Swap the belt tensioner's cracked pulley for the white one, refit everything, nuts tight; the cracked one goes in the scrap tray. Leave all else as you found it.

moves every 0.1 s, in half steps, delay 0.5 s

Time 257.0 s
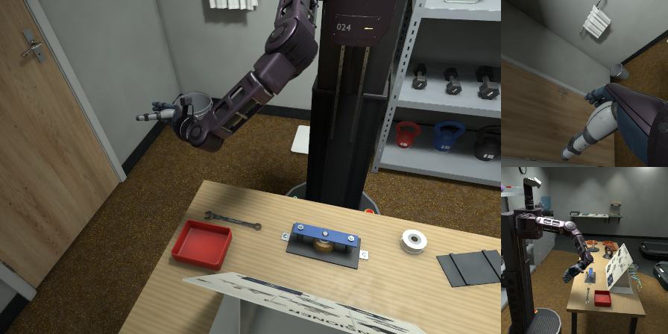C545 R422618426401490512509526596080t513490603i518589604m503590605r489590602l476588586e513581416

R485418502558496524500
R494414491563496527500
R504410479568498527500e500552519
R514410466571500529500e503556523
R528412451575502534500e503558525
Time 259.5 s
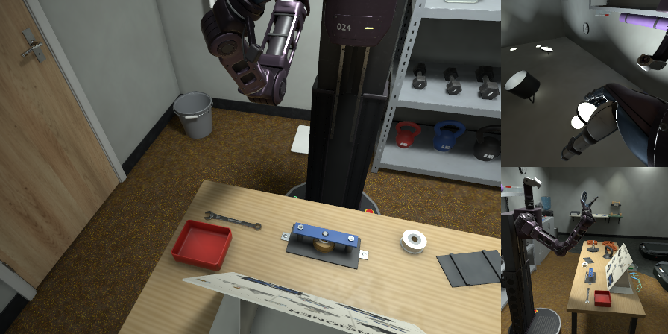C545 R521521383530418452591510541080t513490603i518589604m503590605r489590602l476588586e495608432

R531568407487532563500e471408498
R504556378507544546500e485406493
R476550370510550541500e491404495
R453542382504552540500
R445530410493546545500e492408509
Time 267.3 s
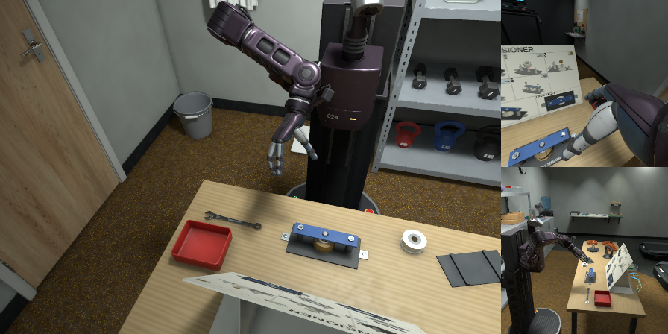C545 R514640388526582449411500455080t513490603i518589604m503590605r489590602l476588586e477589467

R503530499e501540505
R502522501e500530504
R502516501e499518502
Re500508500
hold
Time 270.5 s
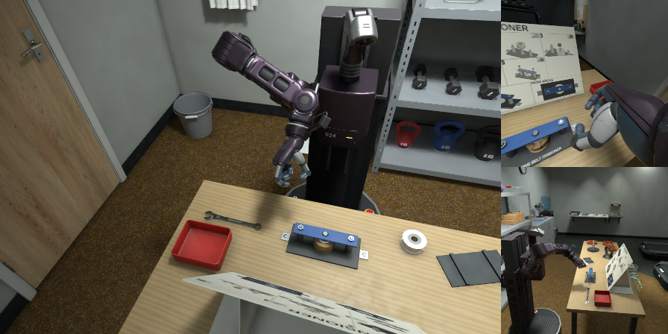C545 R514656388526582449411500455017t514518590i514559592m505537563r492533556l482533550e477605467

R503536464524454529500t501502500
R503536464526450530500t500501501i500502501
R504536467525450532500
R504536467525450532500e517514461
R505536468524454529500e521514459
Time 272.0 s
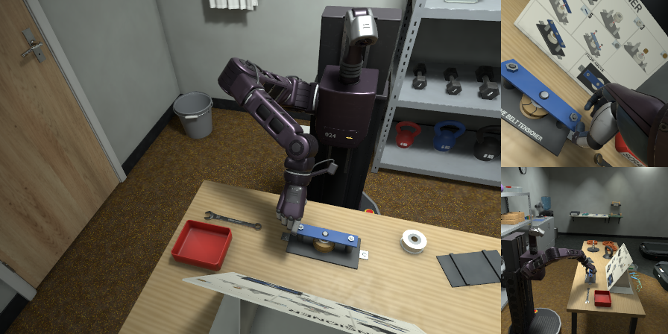C545 R513676372500600500469500405014t514521591i514558592m505537562r492533556l482533550e481614447

R501510505
R503510502
R502512501
R502512501
R502510501
R502510501
R502512501
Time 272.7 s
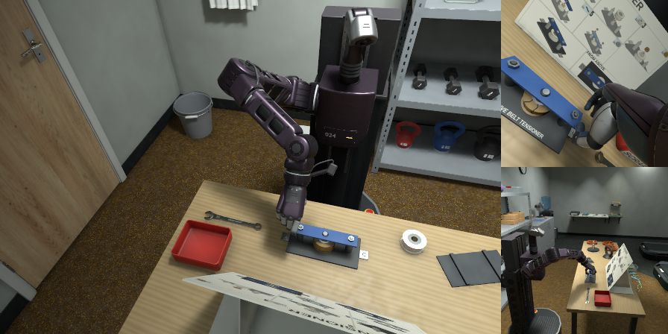C545 R513677373500600500469500405014t514521591i514558592m505537562r492533556l482533550e481615447

R502498501
hold
hold
hold
hold
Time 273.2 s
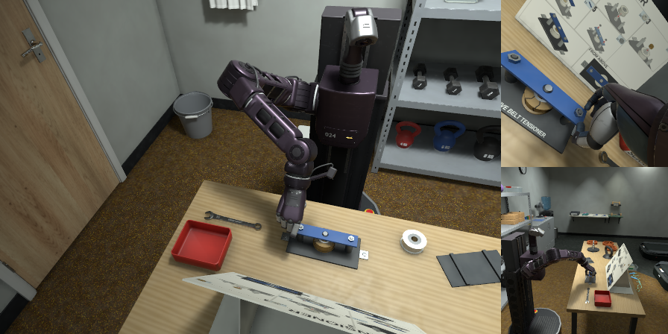C545 R513680373500600500469500405013t514521591i515558591m505537562r492533556l482533550e481616446

hold
R501498517
R500496531498500499500
R514496520
R535498500
R548500487
R552500480
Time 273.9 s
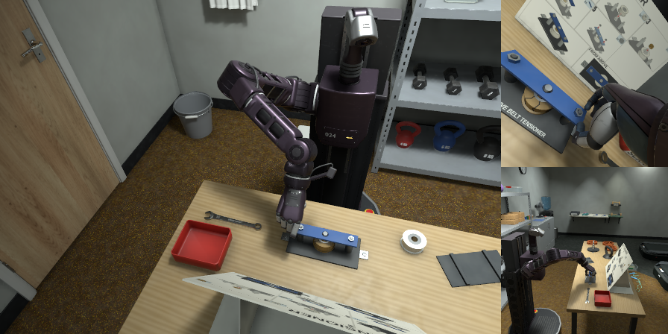C545 R513680373500600501469500405013t514521591i514558592m505537562r492533556l482533550e480615447

R540502461i501495499
R501500452i500496499
R468500471
R457500497
R457498513e471500524
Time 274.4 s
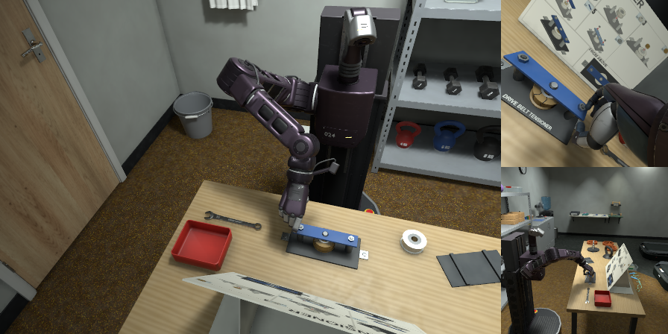C545 R517679375501600499468499405016t514521591i513563593m505537562r492533556l482533550e484614445

R458500519e473496528
R473502537t494501499
R496502549t492504498
R530498532t498501499
R546498505
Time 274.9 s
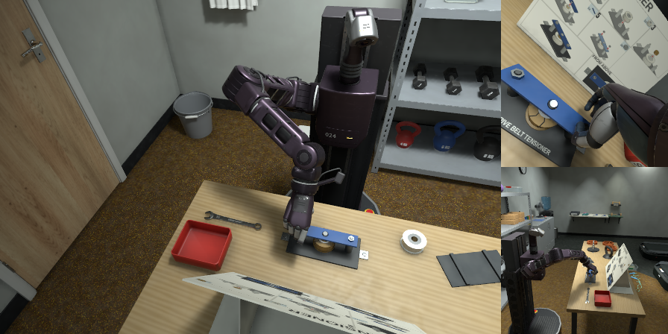C545 R516679368501600500469500405014t519520591i514557592m505537562r492533556l482533550e482617444

R549500488
R551500482
R534502464t501500500
R498500454
R470500472
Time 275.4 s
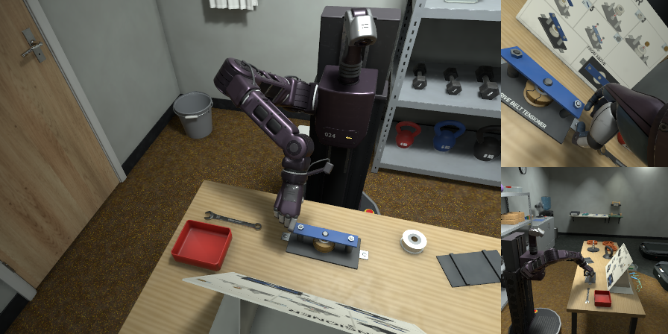C545 R514679376500600499469499405013t513521590i514558592m505537562r492533556l482533550e481614448

R459498498
R457498513e472500523
R458500519
R473502537t494501500
R496502549t493503500
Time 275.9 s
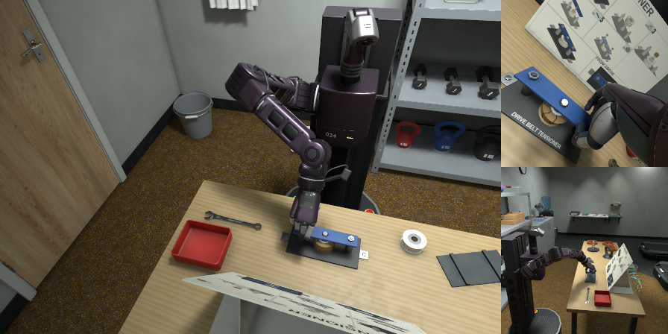C545 R520679368500600500469500405013t514521590i514557592m505537562r492533556l482533550e485617442

R530500532
R547498503t499500500
R551498486
R552498480
R533502466
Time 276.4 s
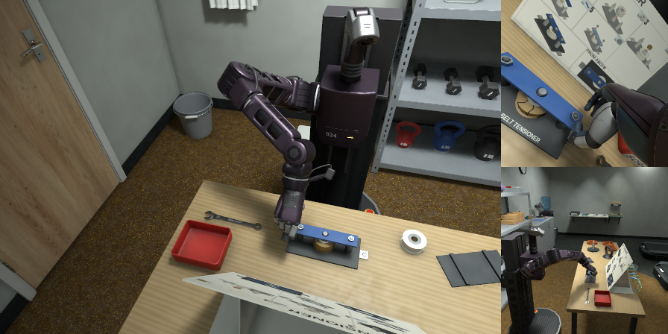C545 R511679374500600500469500405014t515521590i514557592m505537562r492533556l482533550e478616449

R498500454e515512476
R471500471e496510495
R459498498e477506514
R457498513e468504525
R457498521
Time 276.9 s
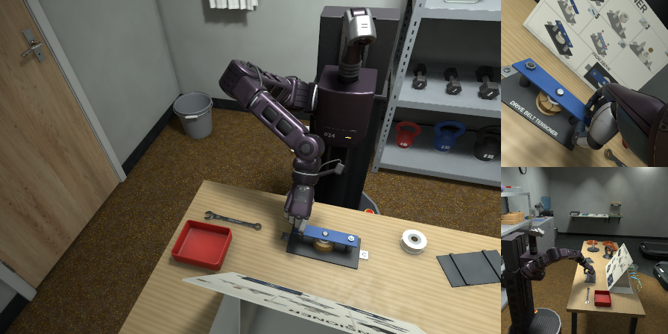C545 R521679373500600500469500405014t514521590i514558592m505537562r492533556l482533550e485615443

R473502537t495501500
R497502547t493503499
R530500532t498501500
R546498505
R549500488
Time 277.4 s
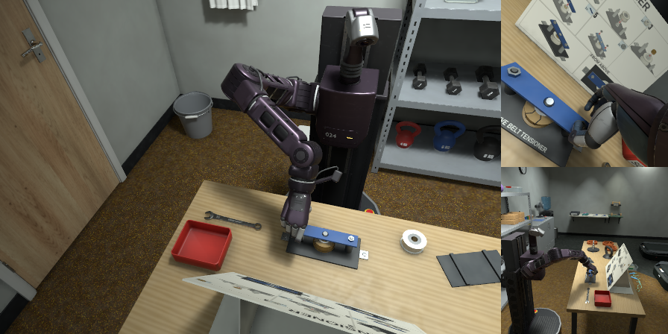C545 R515679369501600500470500405015t522519591i514557592m505537562r492533556l482533550e481616446

R552500480
R539502463
R501500452
R470500472e494510494
R457500497
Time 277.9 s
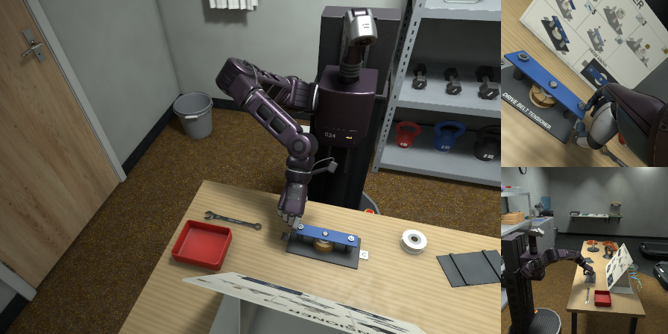C545 R515679376500600499468499405015t514521591i514560592m505537562r492533556l482533550e482614447

R457496513
R457498521
R473502537t494501499
R500502547t494503498
R531498530t499501499
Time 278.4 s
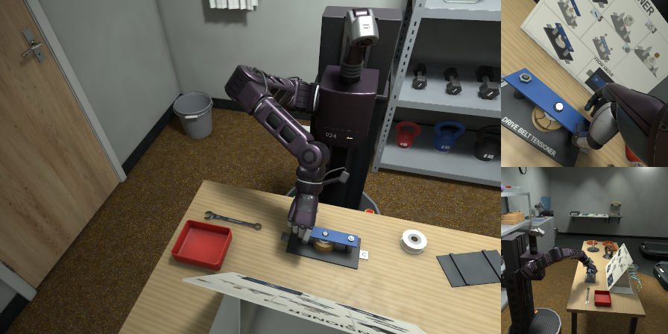C545 R517679368500600500469500405013t514521591i514557592m505537562r492533556l482533550e484616443

R546496505
R549500488
R553502483i500499500e537492474
R535502465
R499498452
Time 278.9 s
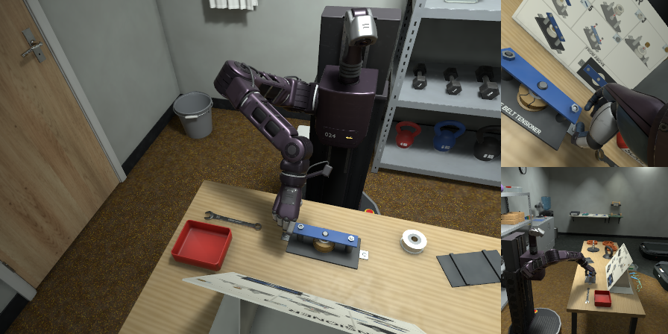C545 R512679376501600500469500405013t514521590i514557592m505537562r492533556l482533550e479615449

R469500470
R459500498
R457498513
R457498521
R472502539t494500501
